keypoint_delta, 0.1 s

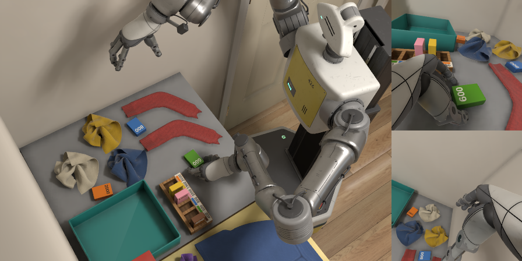R -103 1021 856, 0 100 0, -94 0 -34, 104, tips 9 -10 133, 25 112 135, 7 113 135, -11 113 131. L 94 1486 775, -44 72 53, 77 0 64, 40, tips 12 -12 133, 16 -89 135, 7 -47 80, -11 -44 71. Base. Camera 1504, 5 85 52, 100 -6 0

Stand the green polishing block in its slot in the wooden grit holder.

R500500500500500500500500500 L500500500496500497503500503t500500500i500502500m500500500r500500500 B500500500
